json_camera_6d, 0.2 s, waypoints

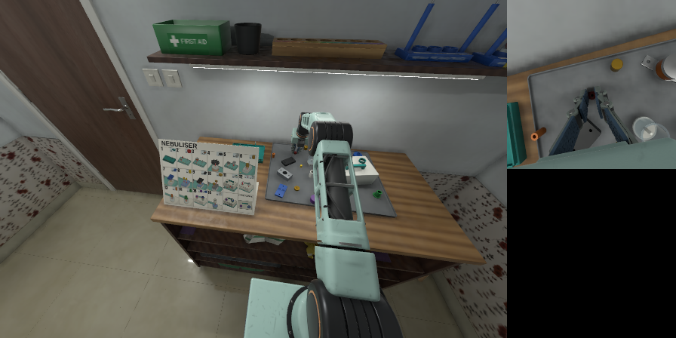R 254 -111 1010, 5 38 93, 99 9 -9, 16. Base. Camera 683, 0 -69 -72
{"arm": {"position": [0.254, -0.111, 1.010], "rotation": [0.121, -0.922, 0.368, 0.991, 0.093, -0.092], "gripper": 0.016}, "base": [0.000, 0.000, 0.000]}

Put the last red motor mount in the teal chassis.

{"arm": {"position": [0.251, -0.121, 1.000], "rotation": [0.117, -0.922, 0.368, 0.992, 0.090, -0.089], "gripper": 0.000}, "base": [0.000, 0.000, 0.000]}
